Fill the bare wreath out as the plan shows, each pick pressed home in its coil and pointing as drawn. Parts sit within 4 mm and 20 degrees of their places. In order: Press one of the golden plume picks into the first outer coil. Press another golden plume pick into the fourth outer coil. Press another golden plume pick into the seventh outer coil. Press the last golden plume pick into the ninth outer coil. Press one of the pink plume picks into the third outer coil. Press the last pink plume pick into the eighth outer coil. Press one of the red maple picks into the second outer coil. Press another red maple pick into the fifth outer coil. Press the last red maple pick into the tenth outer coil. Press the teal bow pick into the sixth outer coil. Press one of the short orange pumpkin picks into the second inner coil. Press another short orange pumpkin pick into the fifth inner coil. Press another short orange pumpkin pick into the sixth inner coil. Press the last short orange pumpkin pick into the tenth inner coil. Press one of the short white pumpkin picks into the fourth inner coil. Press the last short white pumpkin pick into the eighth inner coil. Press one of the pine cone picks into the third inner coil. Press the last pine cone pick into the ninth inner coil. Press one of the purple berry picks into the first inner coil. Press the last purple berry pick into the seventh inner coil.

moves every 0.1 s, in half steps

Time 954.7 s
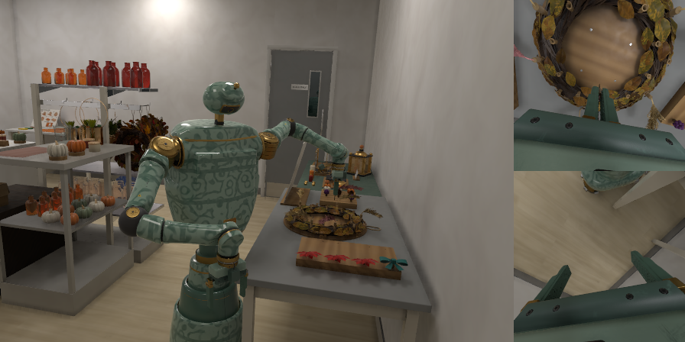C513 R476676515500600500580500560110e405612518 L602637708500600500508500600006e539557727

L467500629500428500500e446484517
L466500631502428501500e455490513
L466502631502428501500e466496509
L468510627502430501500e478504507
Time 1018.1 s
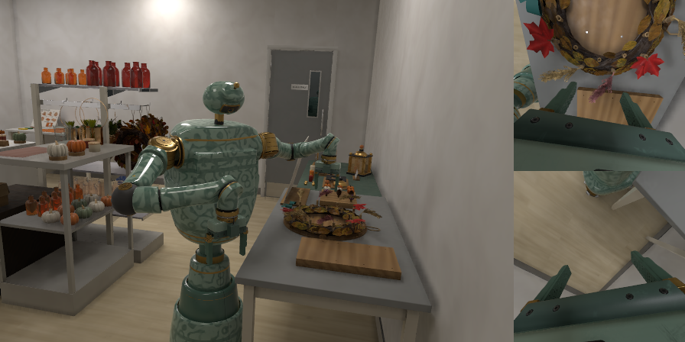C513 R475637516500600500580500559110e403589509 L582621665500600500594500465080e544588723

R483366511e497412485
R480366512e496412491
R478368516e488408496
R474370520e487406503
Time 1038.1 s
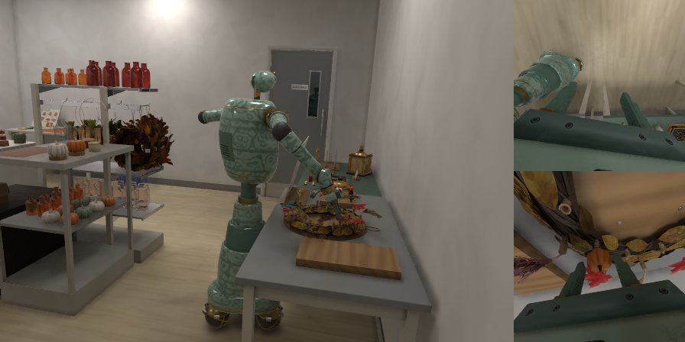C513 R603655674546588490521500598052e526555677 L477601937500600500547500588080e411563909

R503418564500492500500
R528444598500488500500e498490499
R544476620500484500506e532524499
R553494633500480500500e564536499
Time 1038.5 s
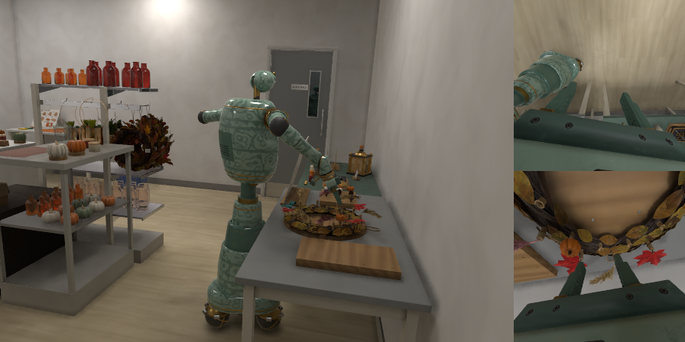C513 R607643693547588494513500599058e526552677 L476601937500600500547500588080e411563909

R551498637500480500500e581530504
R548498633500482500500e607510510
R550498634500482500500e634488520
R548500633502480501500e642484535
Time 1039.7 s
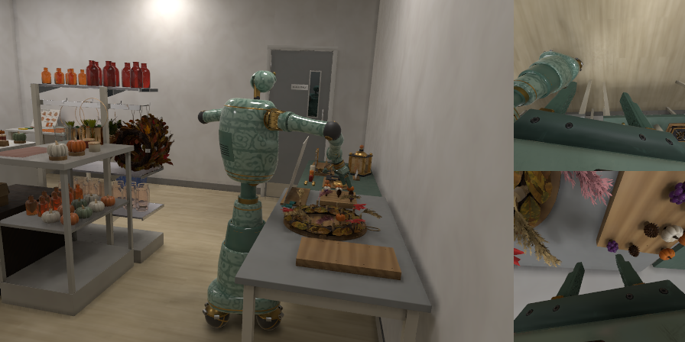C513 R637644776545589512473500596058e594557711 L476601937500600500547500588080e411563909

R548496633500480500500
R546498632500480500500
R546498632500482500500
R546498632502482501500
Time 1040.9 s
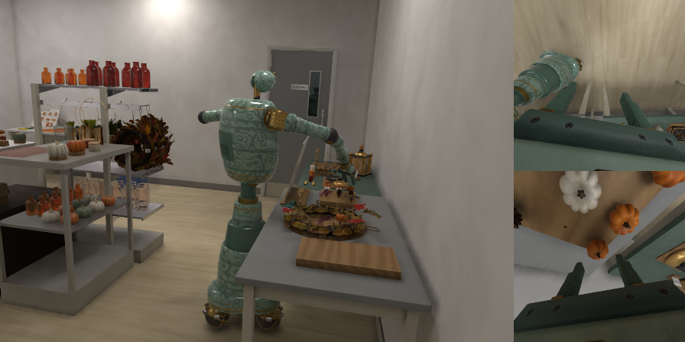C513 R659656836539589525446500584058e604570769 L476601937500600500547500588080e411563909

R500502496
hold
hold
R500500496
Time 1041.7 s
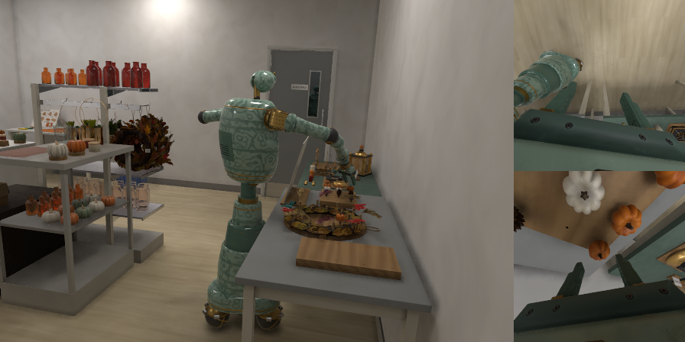C513 R659656835539589525446500584058e604570768 L476601937500600500547500588080e411563909

R509540509
R510548512
R512544508
R508534506
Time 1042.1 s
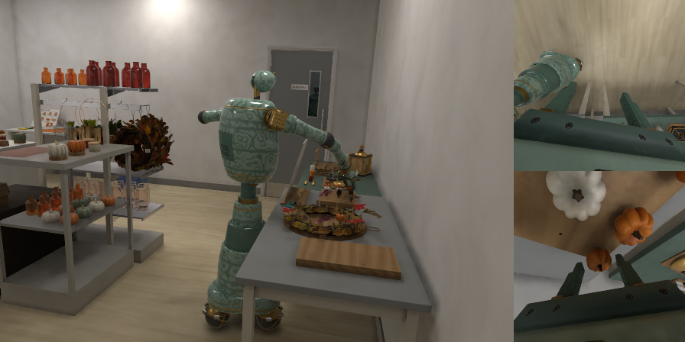C513 R661665837539589525446500584058e600579775 L476601937500600500547500588080e411563909

R505522503
R502512501
hold
hold
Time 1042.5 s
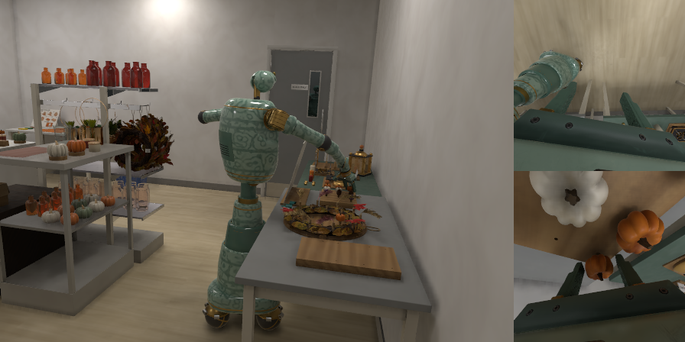C513 R661668837539589525446500584058e597582779 L476601937500600500547500588080e411563909

hold
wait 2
R500498500
R500496500
hold
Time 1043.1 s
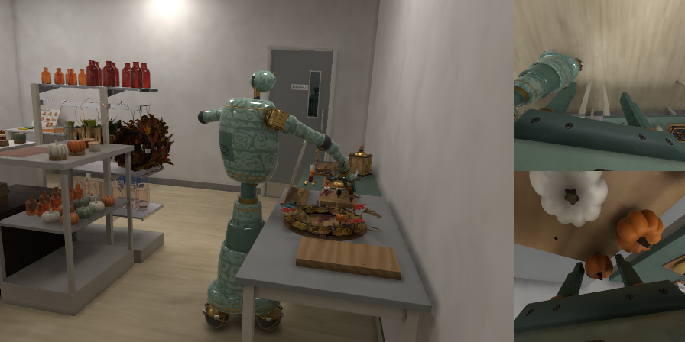C513 R661668838539589525446500584058e597582779 L476601937500600500547500588080e411563909

hold
R500500500
R500500500502500501478
hold
hold
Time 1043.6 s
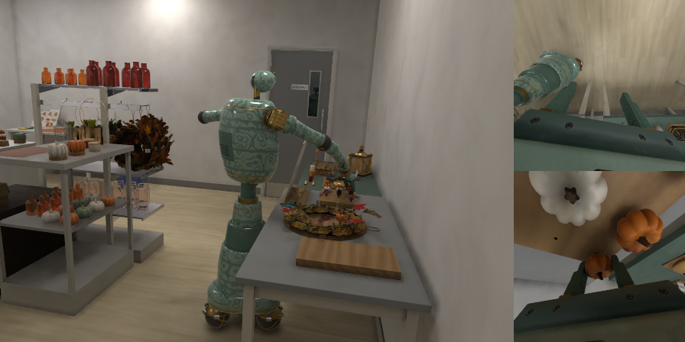C513 R661668838539589525446500584042e597582778 L476601937500600500547500588080e411563909

hold
R500494500500500500490
R500468500500500500490
R499434497500500500490e534442466
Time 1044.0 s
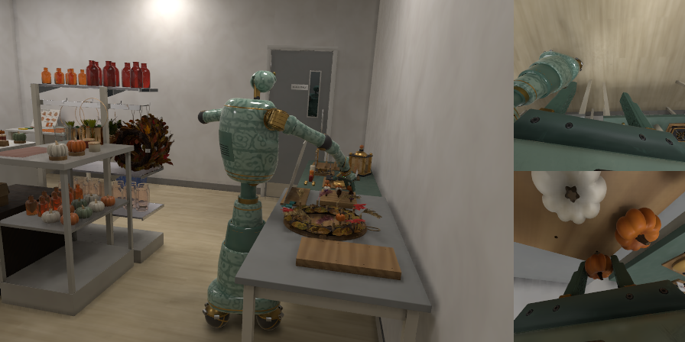C513 R661666838539589525446500584042e599580777 L476601937500600500547500588080e411563909

R499400488500496500500
R499382475500490500500
R499392441499478502500
R500416405499466502500
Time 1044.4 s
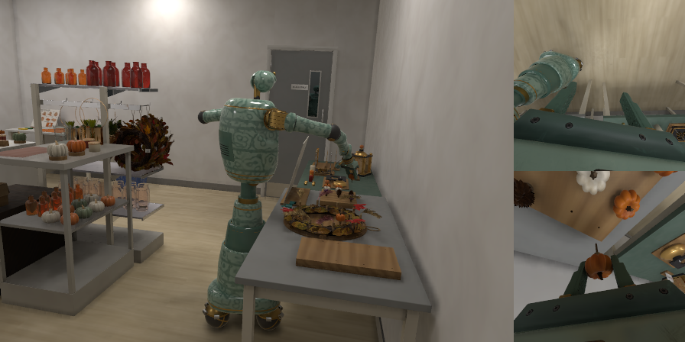C513 R661644832537588528440500580042e606563761 L476601937501600500547500588080e411563909

R496448381499454502500
R492468372502448501500e487482365
R485482368502444501500
R479492367500444500500
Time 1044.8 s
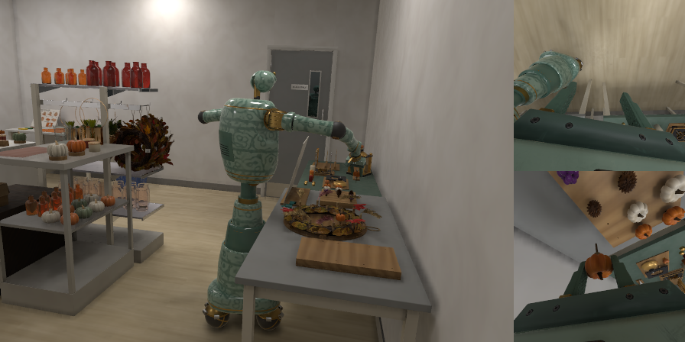C513 R660636806525589539416500555042e604559733 L476601937501600500547500588080e411563909

R472498366500442500500
R464500364500440500500
R454500368500436500500
R445500370500436500500
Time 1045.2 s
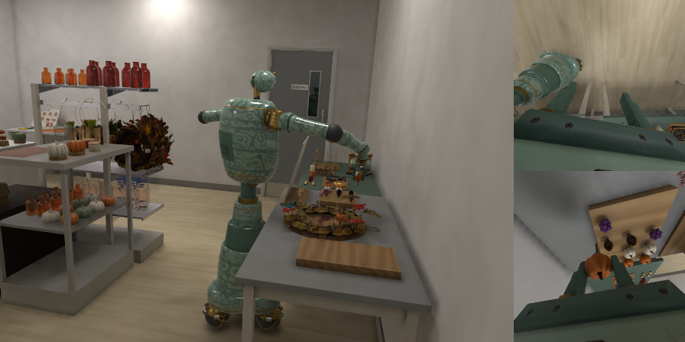C513 R653636779507589546401500515042e595561713 L476601937501600500547500588080e411563909

R437500373499434502500
R428500377499434502500
R417500383500434500500
R409500385502432501500
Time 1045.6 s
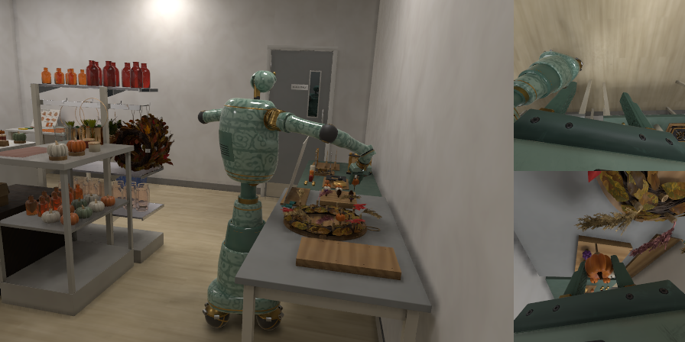C513 R638636754486589544405500470042e585559701 L476601937500600500547500588080e411563909

R400500392499432502500
R393500397499432502500
R387500405499434502500
R381500412499434502500
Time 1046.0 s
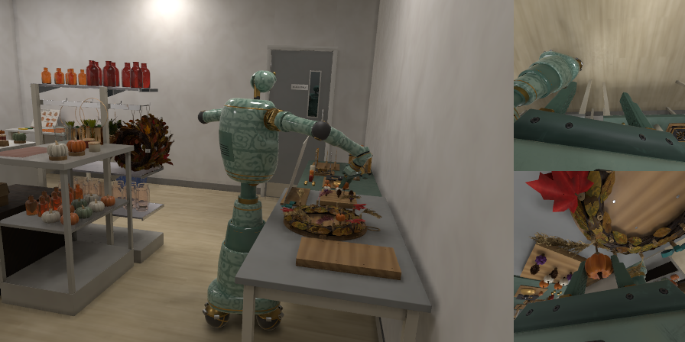C513 R617636732467589532429500429042e574555691 L476601937500600500547500588080e411563909

R377500420499436502500
R374500426499438502500e428472461 Le500498500
R370500433499440502500
R368500441501442503500
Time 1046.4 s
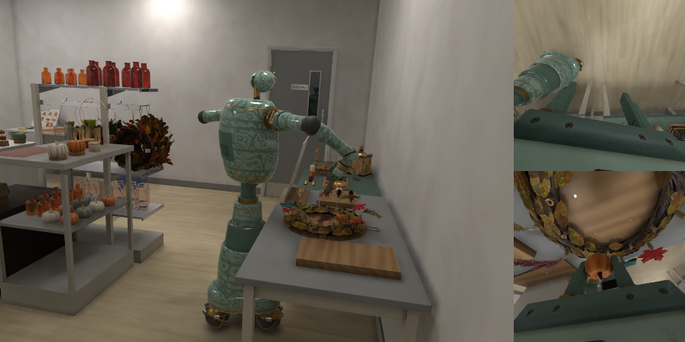C513 R591636717457589515466499406042e560548683 L476601937500600500547500588080e411563909

R366506446501444503500
R368514454500446500500
R375536463499452502500e443486488
R393556472499460502500
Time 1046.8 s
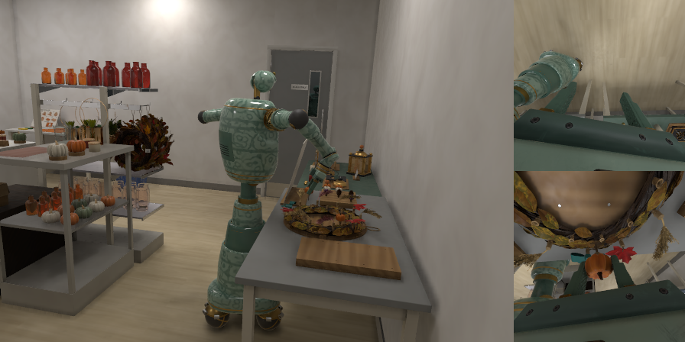C513 R564639708454589497504499400042e545542679 L476601937501600500547500588080e411563909

R432566483500474500500
R469562491500486500500
R490540497
hold
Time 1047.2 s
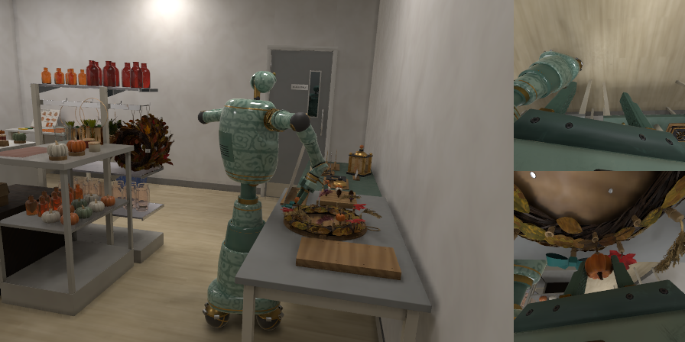C513 R555651705454588491517499401042e548545679 L476601937500600500547500588080e411563909

hold
R500498500
R500500500
R500504500
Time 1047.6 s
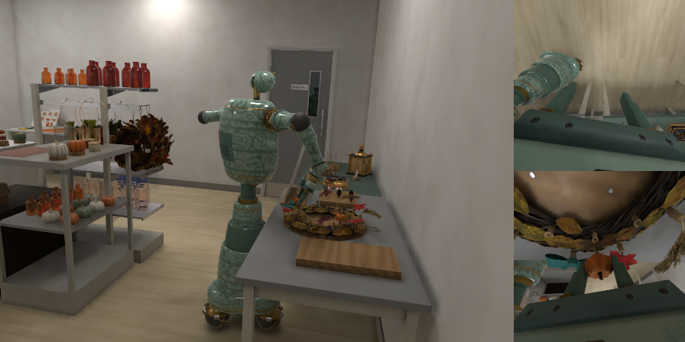C513 R554651705454588491516499401042e548545679 L476601937500600500547500588080e411563909

R497508501
R497510501
R498512499
R500512500
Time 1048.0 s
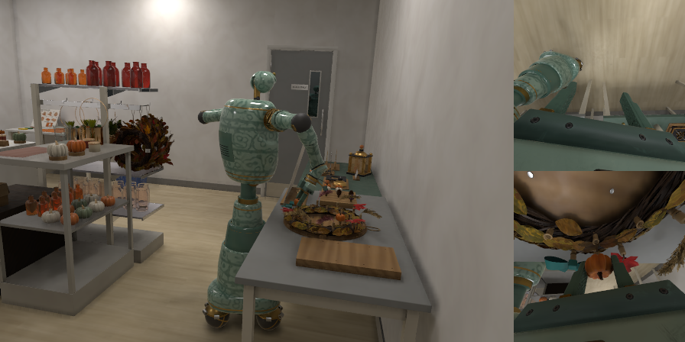C513 R554653705454588491516499401042e550546679 L476601937501600500547500588080e411563909

R500512500
R500510500
R500510500
R500512500
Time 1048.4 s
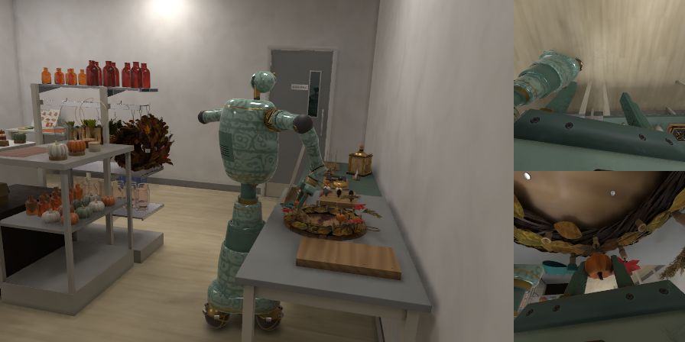C513 R554656705454588492516499401042e552548680 L476601937500600500547500588080e411563909

R500512500
R500510500
R502510501
R500512500
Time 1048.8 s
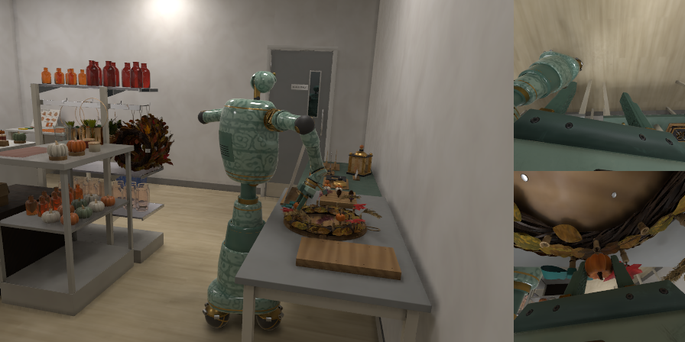C513 R554658705454588492516499401042e554549681 L476601937500600500547500588080e411563909

R500512500
R500512500
R500510500e515502506
R500510500e517502506
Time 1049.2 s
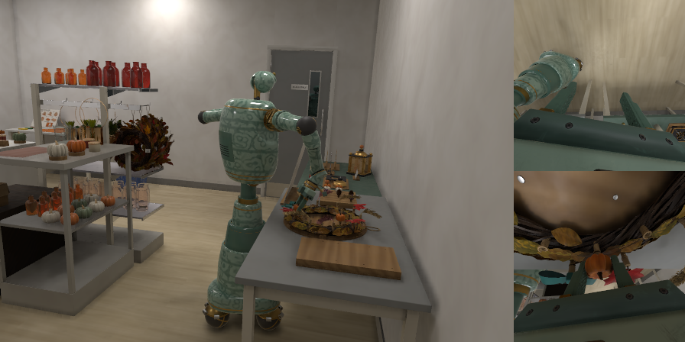C513 R554661705454588491516499401042e557550681 L476601937500600500547500588080e411563909

R500514500e517504506
R500500500
hold
hold
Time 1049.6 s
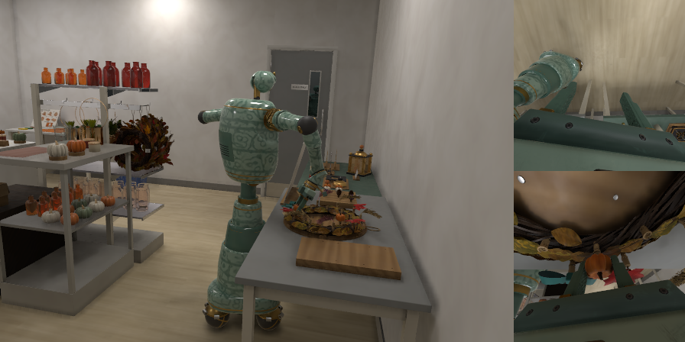C513 R554661705454588492516499401042e557549682 L476601937500600500547500588080e411563909

hold
hold
hold
R500496500
R500492500
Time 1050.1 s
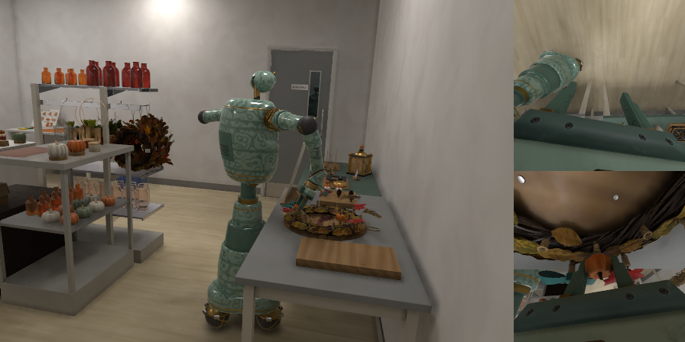C513 R554661705454588492516499401042e557549682 L476601937500600500547500588080e411563909

hold
hold
hold
hold
R500498500501500498510
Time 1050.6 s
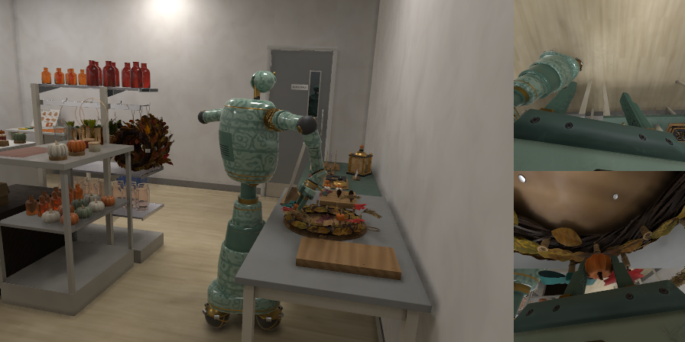C513 R554660705454588492516499401042e557549681 L476601937500600500547500588080e411563909

hold
hold
R500498500
hold
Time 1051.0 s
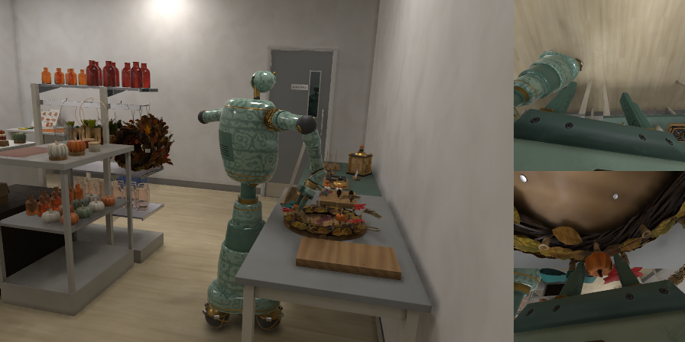C513 R554660705454589492516500401052e556549681 L476601937500600500547500588080e411563909

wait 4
R499500502
hold
hold
R500500500
hold
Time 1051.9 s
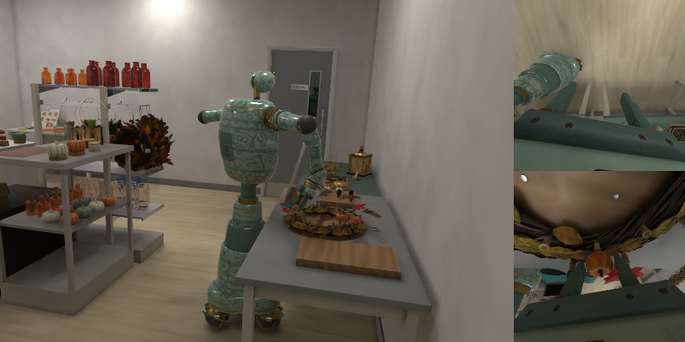C513 R554660706454589492516500401052e556549681 L476601937500600500547500588080e411563909

R509484500
R521458502
R535434520500508500500
R544420545500522500500
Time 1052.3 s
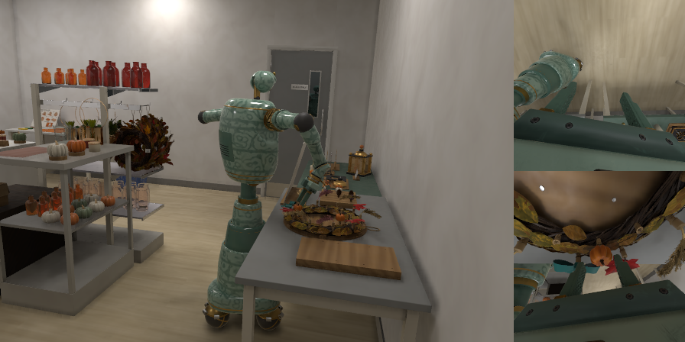C513 R559650708454589494512499401052e553546680 L476601937500600500547500588080e411563909

R553432577499540502500e496498498
R560462605499556502500
R569488623502566501506
R572498627502570501500
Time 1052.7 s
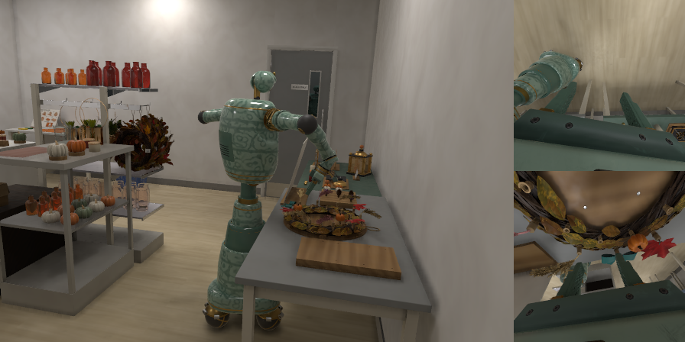C513 R572643730455589512472499404058e557548682 L476601937500600500547500588080e411563909

R572500630502572501500
R572498630500572500500
R573498628500572500500
R576500627501570498500
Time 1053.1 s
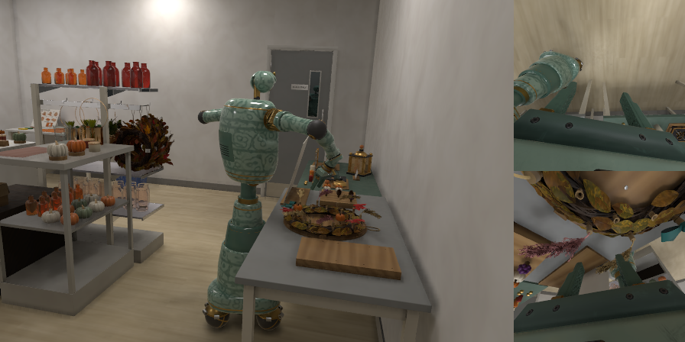C513 R587643756466589532429498430058e570554688 L476601937500600500547500588080e411563909

R576500627503570499500
R577498625503572499500e560524549
R577498625501572498500
R578498624501572498500
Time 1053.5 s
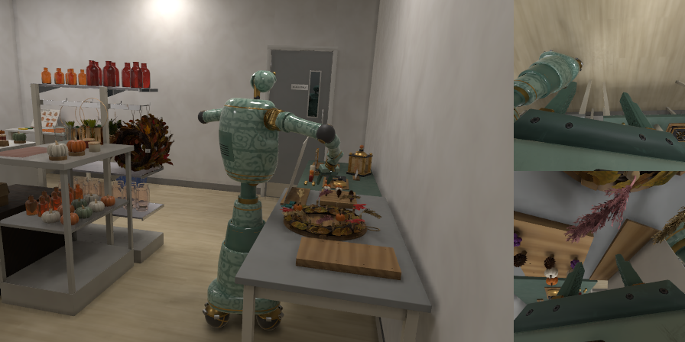C513 R603644782486589544404498472058e583560698 L476601937500600500547500588080e411563909

R576500623501570498500
R579498622501572498500
R580498620501572498500
R580498620502572496500
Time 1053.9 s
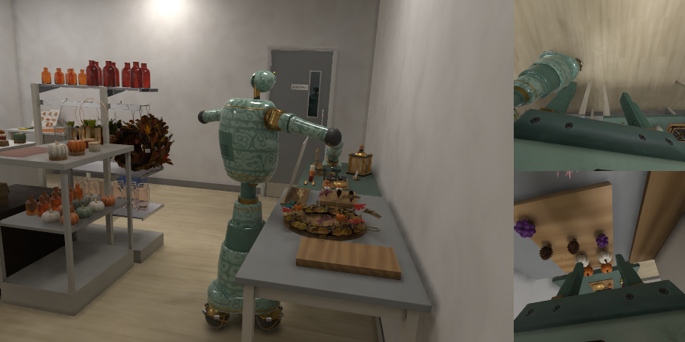C513 R619644807509589545403499523058e595566715 L476601937500600500547500588080e411563909

R578498619502570496500e550522616
R578498619501570498500e542522628
R576508614501570498500
R569526606501566498500
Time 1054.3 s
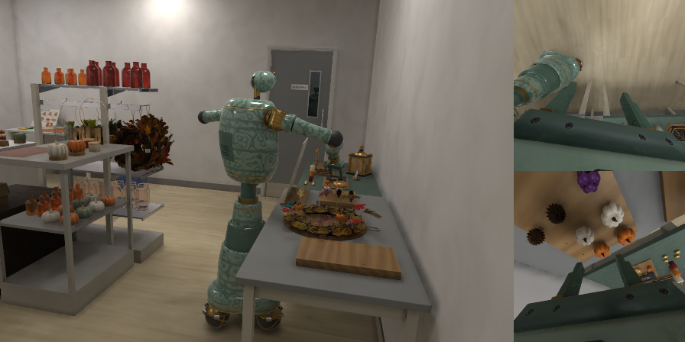C513 R635645831530589535425499566058e604571741 L476601937500600500547500588080e411563909

R553546581501552498500
R529558549501530498500
R513550518502512496500
R504526505
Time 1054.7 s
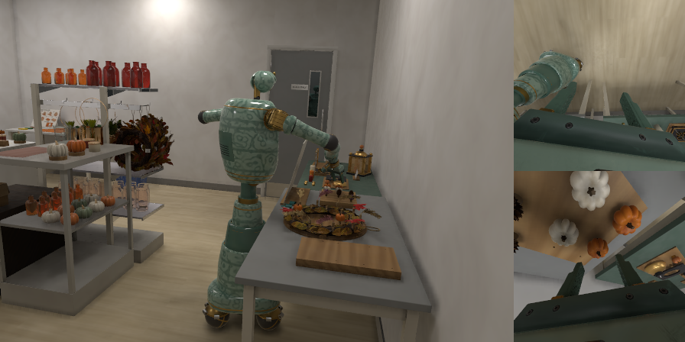C513 R640655840537588529439499579058e602579759 L476601937500600500547500588080e411563909

hold
R500500500498500499500
hold
hold
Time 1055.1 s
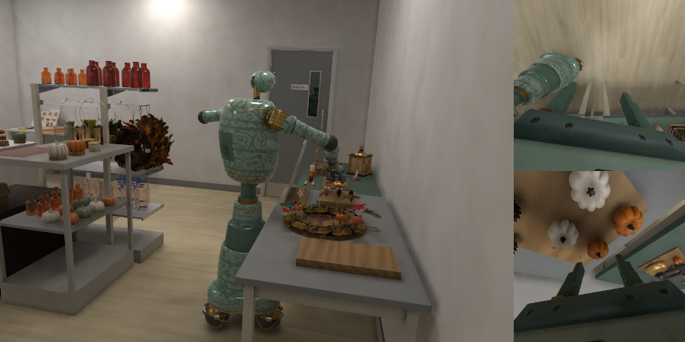C513 R640656840537588528439500579058e602579760 L476601937500600500547500588080e411563909

R504520502
R506542505
R510552507
R510546507
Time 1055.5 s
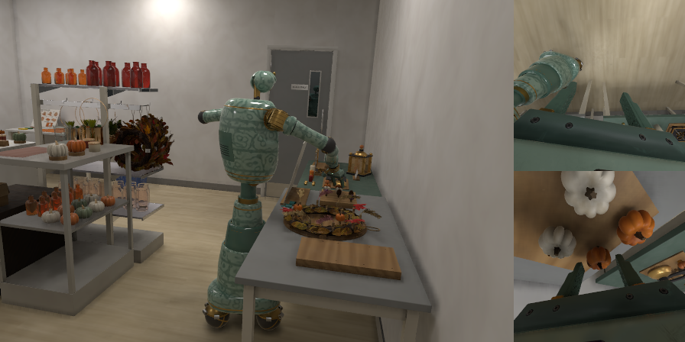C513 R642664841537588528439500579058e600583763 L476601937500600500547500588080e411563909

R506534505
R504522502
R502512501
hold
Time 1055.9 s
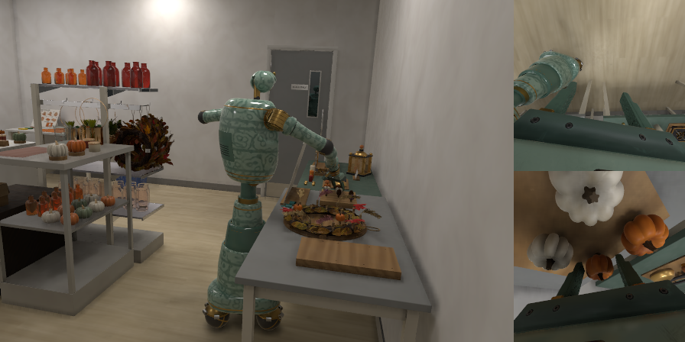C513 R643668842537588528439500579058e598586767 L476601937500600500547500588080e411563909

R500500500
hold
R500498500500500500478
hold
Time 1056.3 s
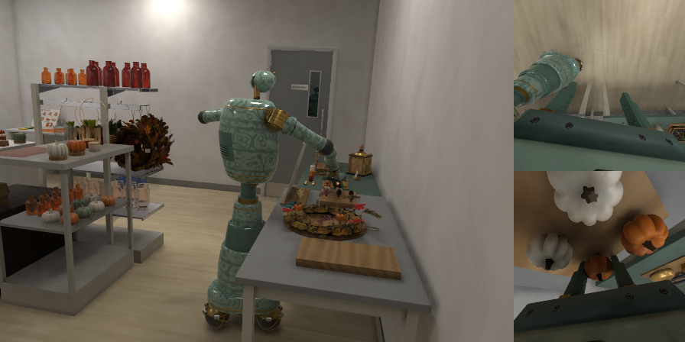C513 R643668842537588528439500579042e598586767 L476601937500600500547500588080e411563909

hold
hold
R500494500502500501490
R500468500502500501490e513478489
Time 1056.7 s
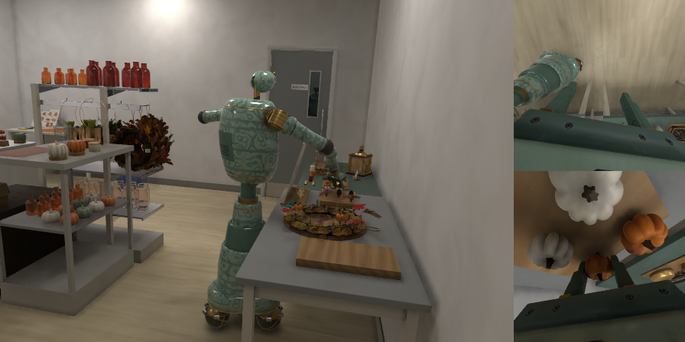C513 R643667842537588529439500579042e598586766 L476601937500600500547500588080e411563909

R498434499500500500490e522460475
R495398493500496500500e528444458
R484380483500486500500e529436440
R465388455500464500500
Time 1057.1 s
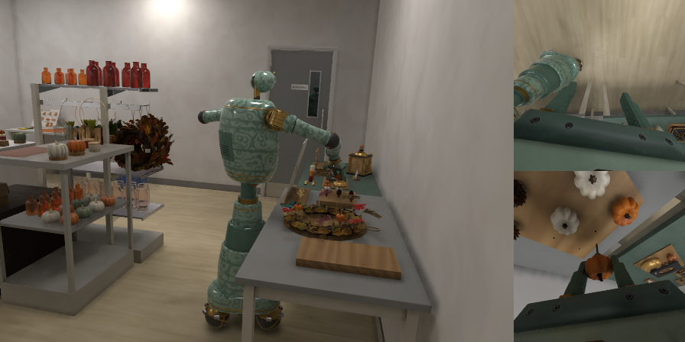C513 R641646840535588532434500575042e604576758 L476601937500600500547500588080e411563909

R441414427500440500500
R427444406499424502500
R420470398499418502500
R415488395499416502500
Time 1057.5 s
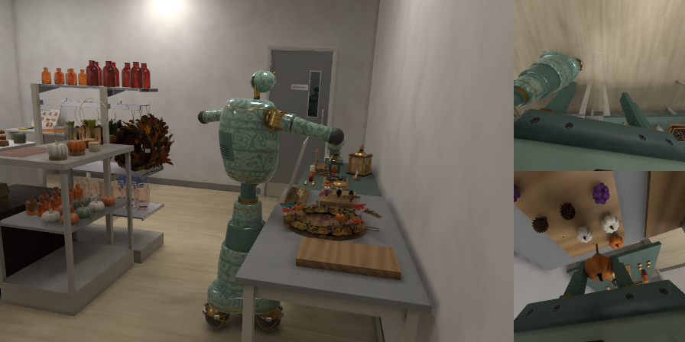C513 R626636820515588545405500531042e603567732 L476601937501600500547500588080e411563909

R412496391501414503500
R413498390501414503500
R414500388502414501500
R414500388500414500500
